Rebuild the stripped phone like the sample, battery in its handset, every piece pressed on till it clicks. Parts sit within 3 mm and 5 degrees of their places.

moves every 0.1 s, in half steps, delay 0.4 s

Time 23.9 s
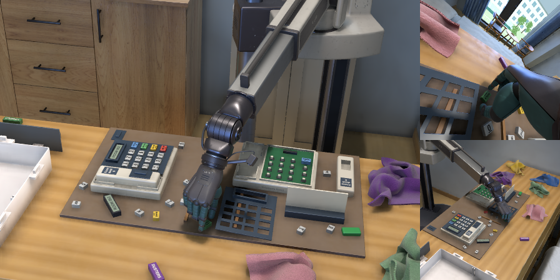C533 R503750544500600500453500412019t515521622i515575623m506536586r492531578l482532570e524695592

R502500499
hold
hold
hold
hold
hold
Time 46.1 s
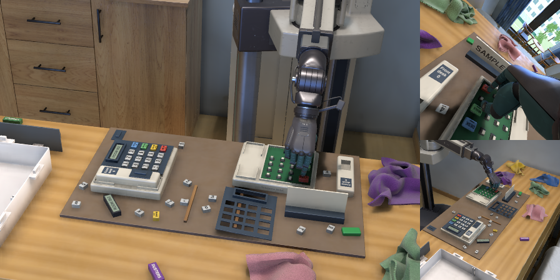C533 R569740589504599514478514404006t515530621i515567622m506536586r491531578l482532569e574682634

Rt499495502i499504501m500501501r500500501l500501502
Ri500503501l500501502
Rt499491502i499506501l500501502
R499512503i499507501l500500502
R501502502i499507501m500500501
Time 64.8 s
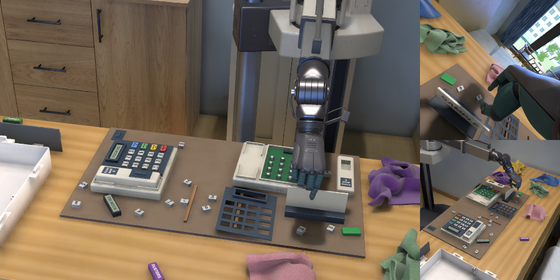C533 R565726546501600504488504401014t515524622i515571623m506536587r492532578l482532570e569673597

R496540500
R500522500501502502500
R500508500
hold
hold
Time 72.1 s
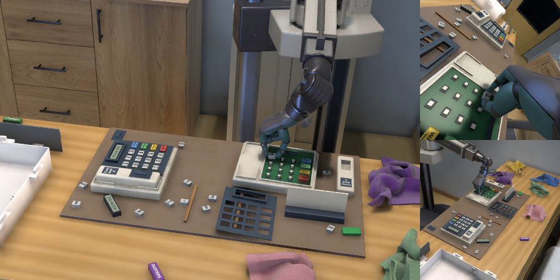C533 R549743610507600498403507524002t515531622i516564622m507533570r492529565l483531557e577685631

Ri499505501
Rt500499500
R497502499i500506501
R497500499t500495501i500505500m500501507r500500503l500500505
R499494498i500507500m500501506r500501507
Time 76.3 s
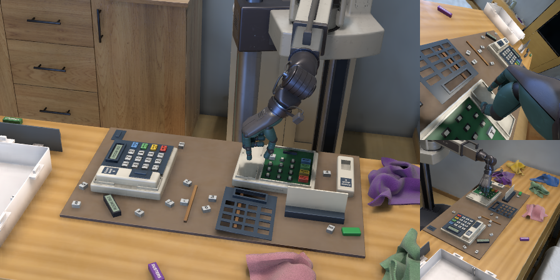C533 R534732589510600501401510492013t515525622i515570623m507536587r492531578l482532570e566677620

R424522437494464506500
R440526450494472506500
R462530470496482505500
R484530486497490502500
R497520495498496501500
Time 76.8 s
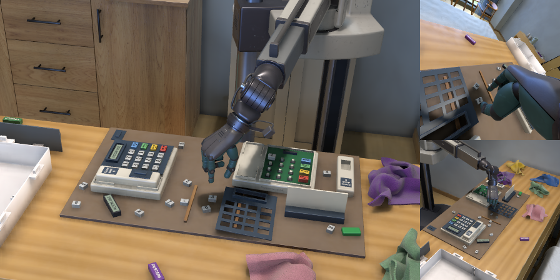C533 R509734567503600502412503453013t515525622i515570623m507536587r492531578l482532570e542680606

hold
R502502499
hold
hold
hold
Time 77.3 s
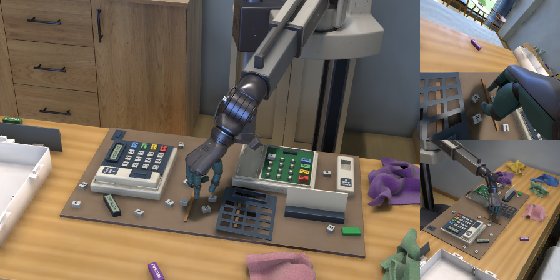C533 R501741561500600500418500443013t515525622i515570623m507536587r492531578l482532570e533686602

hold
R504510495
R508522490
R510530489
R507532493
R504532495
R501528497t500502500i500495500
R500518500t500505500i501492499
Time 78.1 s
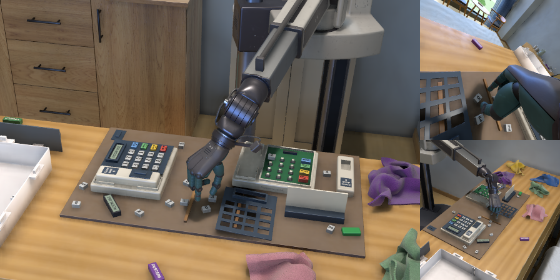C533 R502743560500600500418500443013t515525622i515570623m507536587r492531578l482532570e534688602

R500508500
Rt500505500
Rt501500500i499503501
Rt501505499i500499500m500500499r500500499l501500500
Rt501508497i501493499m500498496r500499496l501499497
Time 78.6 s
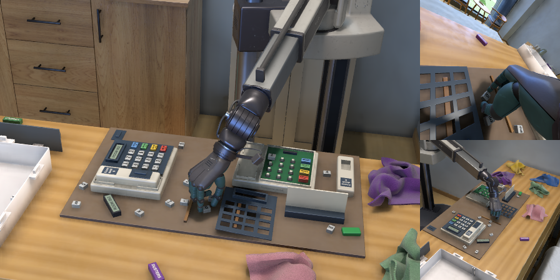C533 R503750560500600500418500443009t515527622i515566623m507536587r492531578l482532570e534695601

Rt501513496i502488498l502499496
Rm500498496r500499496
Rt501513496i501489497m500498496r500499496l502500496
Rm500498496r500499496l501499496
Rm500499496r500499496l501499496
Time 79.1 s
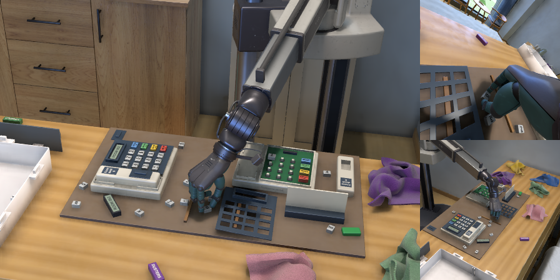C533 R503751560500600500418500443004t515531622i515564623m507536586r492531577l482532569e534695601

Rm500499496r500499496l501499496
R502498499t502512496m500499496r500499496l501500497
R502482499m500499496r500499496l501500497
R503460498500496500500m500499496r500499496
R515434490500482500500m500500496r500500496l500501498
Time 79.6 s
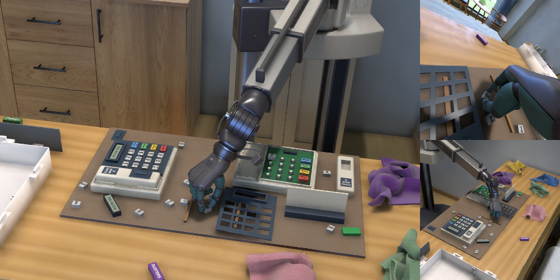C533 R503751560500600500418500443001t515532621i516563622m507533580r492530572l483530563e534695601

R531420482502464499500
R552428477502444499500
R566448477501430497500m500500497r500500497
R575466483502422496500
R577478494503420498500
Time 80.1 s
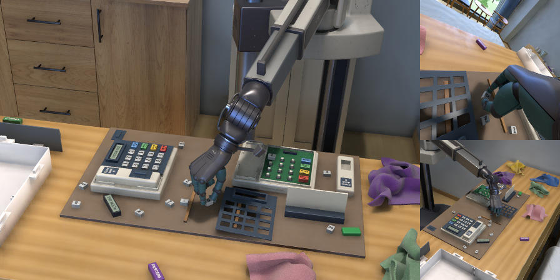C533 R505742559500600500421500438000t515532621i516563622m507532574r492528567l484530558e535688601

R579488505502420499500
R579494516502420499500
R576498527503420498500
R572500535503422498500
R566502544503422498500
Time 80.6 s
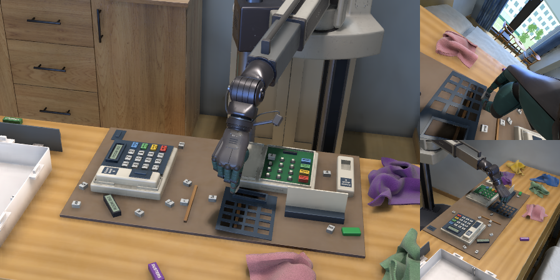C533 R522729555500600503473503404001t515532621i516563622m507532570r492529564l483531557e536676603

R559504552504420500500
R553506561504420500500
R544510567504420500500
R534516569504422500500
R525520565503428501500t503512496
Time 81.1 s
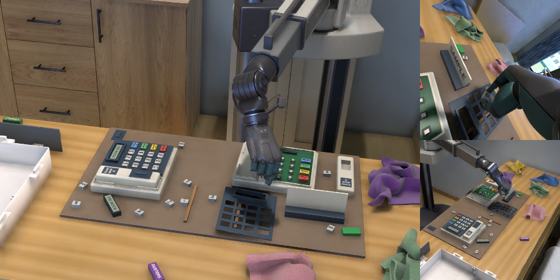C533 R541728563497600504543505410001t515532621i516563622m507532570r492529564l483531557e538674607

R516526559503438501500
R508532547504452502500
R504536528503470501500
R502532515503484501500
R499520506503494501500
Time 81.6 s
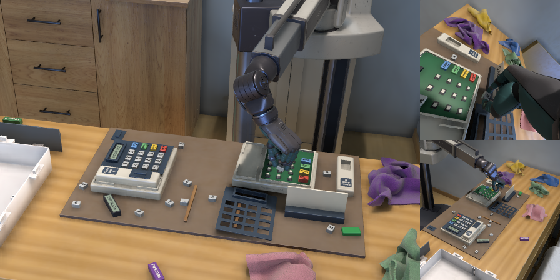C533 R552731580493600502592507461001t515532621i516563622m507532570r492529564l483531557e539676609

hold
R500502500502500499500
R502500499
hold
hold
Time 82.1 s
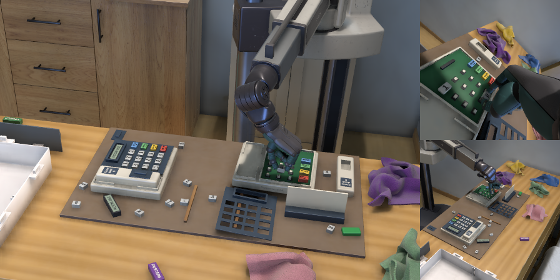C533 R553738587491600501599509486001t516532621i516563622m507532570r492529564l483531557e540682610

hold
R498502497500498500500
R495504496500494500500
R495508496500492500500
R498510497
R498510497
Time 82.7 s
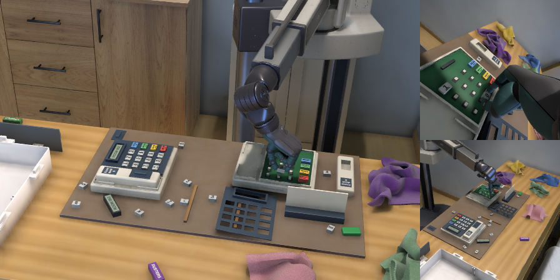C533 R553738587492600501599508486001t516532621i516563622m507532570r492529564l483531557e540682609

R499508498
R500508500
R502508499
R501508497
R499506498
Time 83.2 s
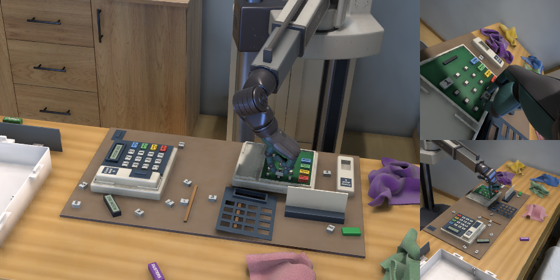C533 R552741586492600501599508490001t516532621i516563622m507532570r492529564l483531557e539684608

R500504500
hold
Rt500512496
hold
hold
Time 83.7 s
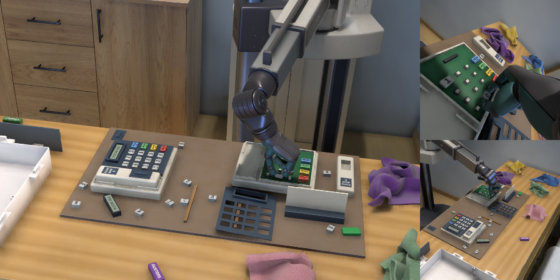C533 R552742586492600501599508490001t516532622i516563622m507532570r492529564l483531557e539686607

Rt500508498i501493499
Rt500501500i500499500r500500499
Rt501500500i500501500r500500499
Rt501499500r499500500
Ri500501500r499500500
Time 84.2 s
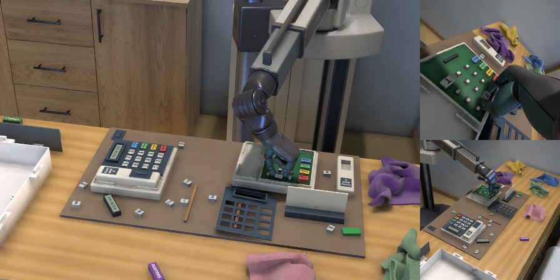C533 R552743587492600501599508490001t516532622i516563622m507532570r492529564l483531557e539686608

Rt500499500i500501500r500500499
Ri500502500r500500499
Rt500499499i500502500
Ri500501500
Rt500499500m500500502r500500501l500500501
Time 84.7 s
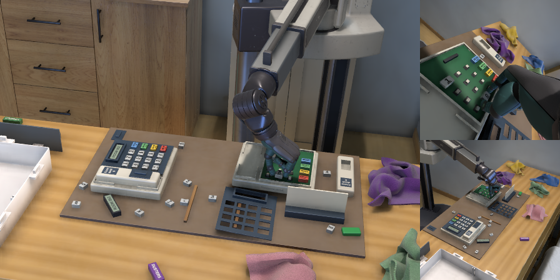C533 R552743586492600501599508490004t516529622i516565623m507532570r492528565l483531557e539686608

Rt500497500i500501500m500499506r500501506l500500506
Rt499497500i499503500m500502510l500500505
Rm500502507l500501509
R502502499t499499500i499503500m500502505r499502505l500500505
R503500498t500497500i500504500m499503505r499502505l500500503
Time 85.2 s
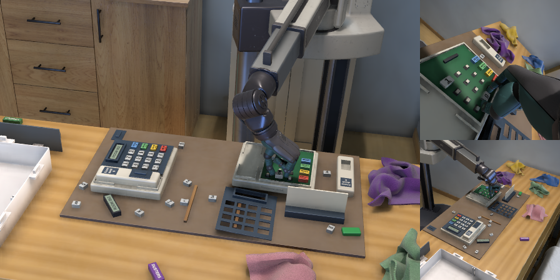C533 R552743586492600501599508490006t516528622i516566623m507532571r492528565l483531557e539686608

R502496499i500505500m499503505r499501503l500501502
R499488498i500506501m500501503r500500502l500501502
R497476499501500502500m500501502r500500502l500501502
R488474500500500504500t500503500i500501500m500501503r500500502l500501504
R471486499500500507500t500504501i500495500m500501503
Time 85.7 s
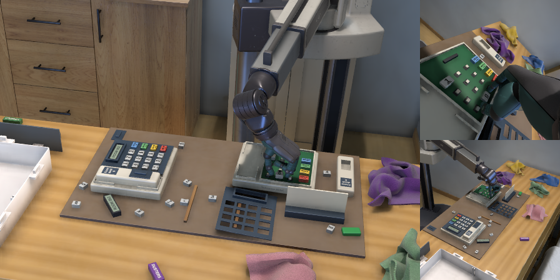C533 R552742586492600501599508490012t515524621i515568622m506535582r492531575l483531566e539686608

R466498498501500509500t500502500i500492499m500500502
R477502498t500499500i500498500
Rt499500500i500499500l500500501
Rt500505499i501496499m500500499r500500499l501500500
Rt500501500i500499500m500500501r500500499l500500501
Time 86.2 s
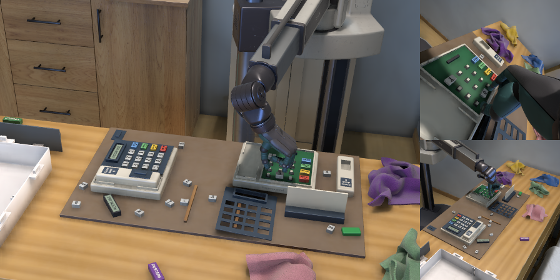C533 R548738587488599501599512490013t516526622i515571623m506537586r491531578l482532570e538682608

Rt500502500i500497500m499500500
Rt499499501i499504501m500500501r499500500
Ri500501500r499500500
Rt500499500r500500499
R501502497r500500499
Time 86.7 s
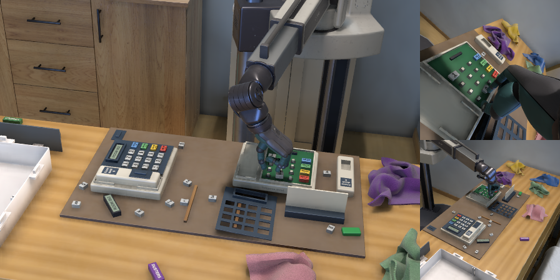C533 R546738587486599501599514490008t515528621i516566623m506536587r492531578l482532570e536681607

R503504493
R502506492
R501508494
R501508497
hold
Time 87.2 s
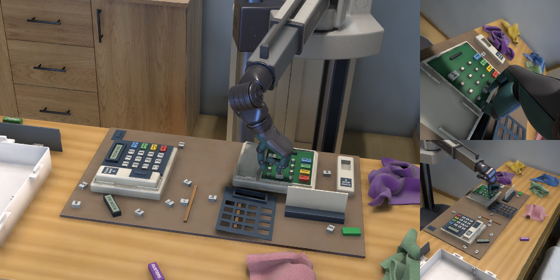C533 R546738586486599501599514490010t515527622i515567623m506536587r491531578l482532570e536681607

hold
R497502499i499501500
hold
Ri499501500
hold
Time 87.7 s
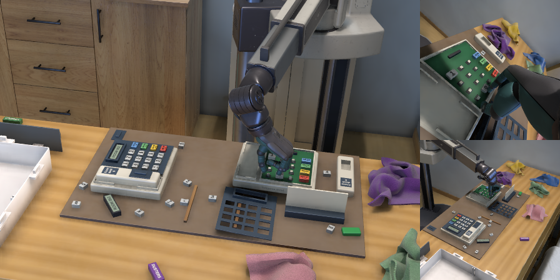C533 R547740585486599501599514490010t515527622i516567623m506536587r491531578l482532570e536683606

R499496498i500501500
R500492500
R500492504
R503494508
hold
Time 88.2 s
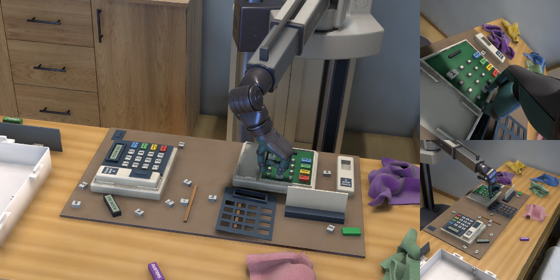C533 R546739585486599501599514490010t515527622i515568623m506536587r491531578l482532570e536682606

hold
hold
hold
hold
R498504494
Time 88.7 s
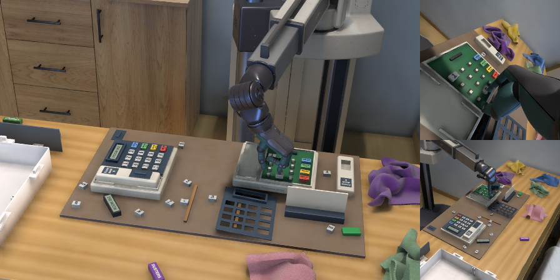C533 R547738587486599501599514490010t515527622i515568623m506536587r491531578l482532570e536681608

R498508489
R499510491
R500510496
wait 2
R499504498501500502500
R497504499
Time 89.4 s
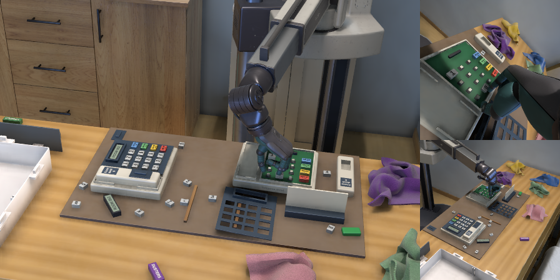C533 R546740585486599501599514490010t515527622i515568623m506536587r491531578l482532570e536682606

hold
hold
R499500498
R499494498
R502492503i500499500
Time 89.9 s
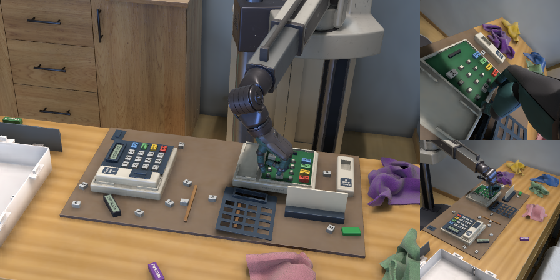C533 R546740585486599501599514490010t515527622i515568623m506536587r491531578l482532570e536683606

R503492508
hold
R501498502
hold
hold
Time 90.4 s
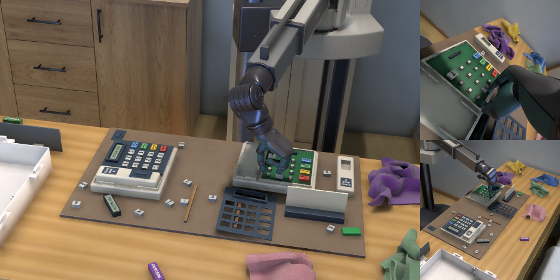C533 R546739586486599502598514490010t515527622i515568623m506536587r491531578l482532570e536682606

hold
R500506500
R500510500
R500512500
R501514497
R501514497i500501500
R499518498500500500500
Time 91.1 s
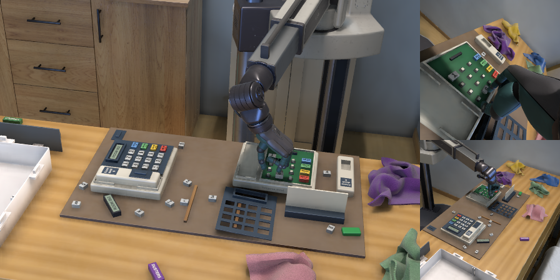C533 R547739587486599502598514490010t515527622i515568623m506536587r491531578l482532570e537681607

R497518499
Ri499505501
hold
Ri499506501
hold
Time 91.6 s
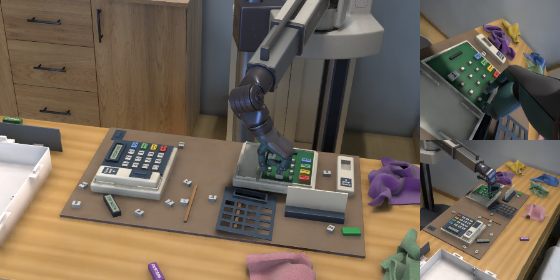C533 R547740587487599501599513490009t515527622i515565622m506536587r491531578l482532570e536683607

R496506498i499507500
R497494499
R499484498i499507500
R502474499i500501500
R500468500i500497500
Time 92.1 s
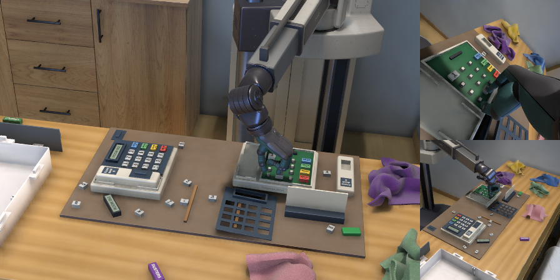C533 R547740587488599501599512490009t515527622i515565623m506536587r491531578l482532570e536683607

R499464498
R499466498
R502474499i500499500
R502486499
R499494498
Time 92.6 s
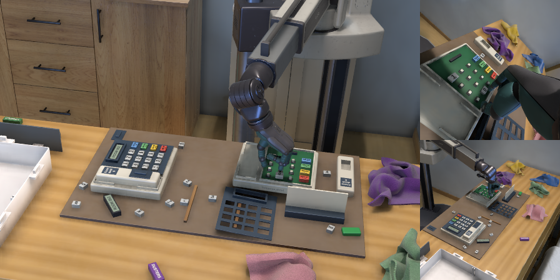C533 R547735587486599501599514490012t515527622i515571623m506536587r491531578l482532570e536679607

hold
hold
hold
B500496500
B499489500
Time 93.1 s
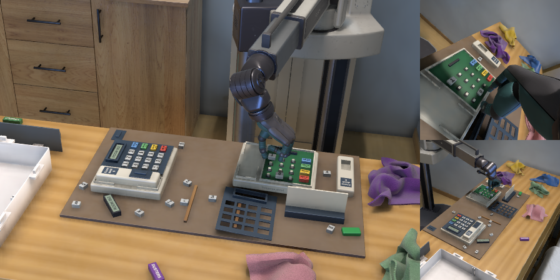C533 R547729587486599501599514490011t515527622i515568623m506536587r491531578l482532570e537674607

B497480500
B496472500
B496465500
B496459501
B495452501
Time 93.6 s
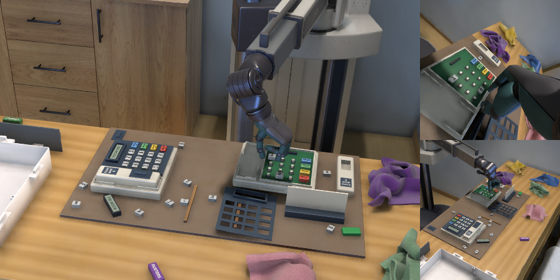C533 R544729586486599501598514490011t515527622i515568623m506536587r491531578l482532570e534674607

B494447501
B493443500
B492440500
B492438501
B493436501
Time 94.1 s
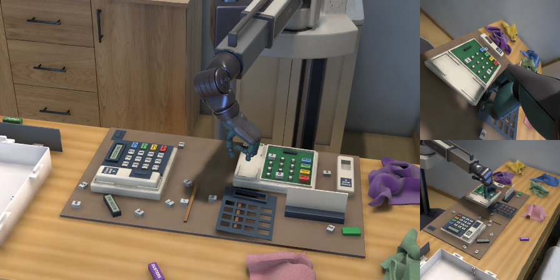C533 R522729586486599501599514490011t515527622i515568623m506536587r491531578l482532570e515674607

B493435501
R499502498 B493438500
B493440500
B493443501
B494448501
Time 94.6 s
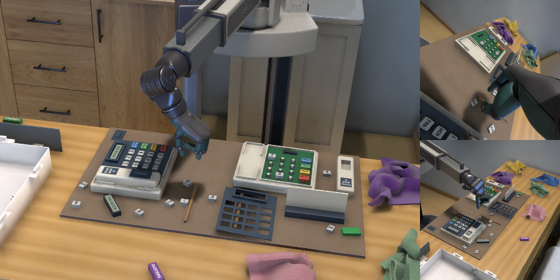C533 R489729587486599501599514490011t515527622i515568623m506536587r491531578l482532570e482674607

B494453500
B495459500
B496465501
B497473501
B498481500
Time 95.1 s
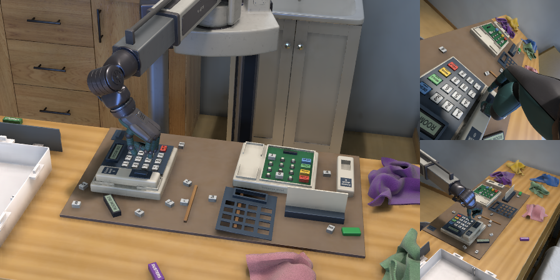C533 R458729587486599501599514490011t515527622i515568623m506536587r491531578l482532570e451674607

B499489500
hold
hold
hold
hold
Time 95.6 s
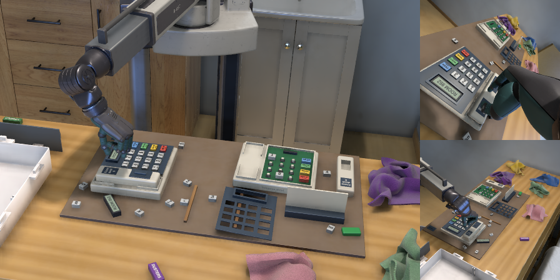C533 R443730586486599501599514491011t515527622i515568623m506536587r491531578l482532570e434674607

hold
R516492495499492498500t500499500i500501500
R538486493501482497500
R570488487501468494500
R596492484500454493500
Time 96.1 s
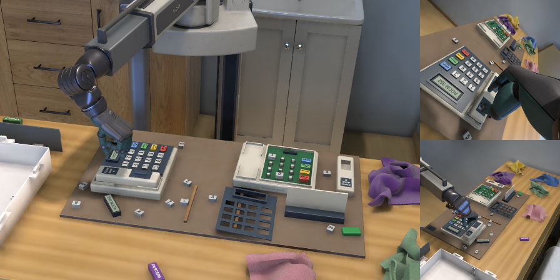C533 R443729586486599501599514491011t515527622i515568623m506536587r491531578l482532570e433674607

R617496487502444492500
R625500492504438491500
R624514497505436490500
R614528504507440489500
R586544505506452491500
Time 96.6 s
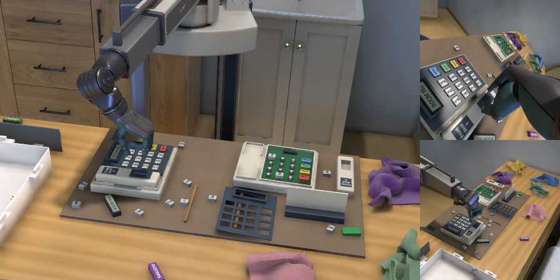C533 R460727584490600498598510519012t515526622i515569623m506536587r491531578l482532570e444672601

R554554504504468495500
R528552503502484496500
R510538501
R502520499
hold
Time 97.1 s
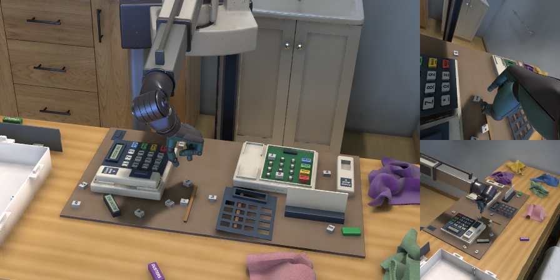C533 R489734584499600500576501565012t515526622i515569623m506536587r491531578l482532570e472679588

hold
hold
hold
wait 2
R497510502500502500500
R495522503500506500500
